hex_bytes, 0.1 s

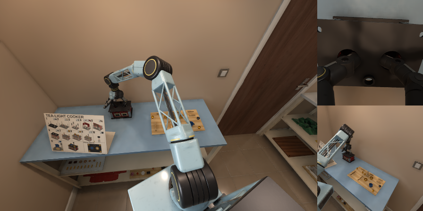R -354 766 781, 0 100 -1, -100 0 -8, 30, tips 0 -28 175, 30 126 155, 0 25 177, -30 126 156. Base. Camera 1758, 0 70 71, 100 0 0

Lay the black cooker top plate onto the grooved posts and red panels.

802803810800800800E5C800800800800800800800800800800800800800800800
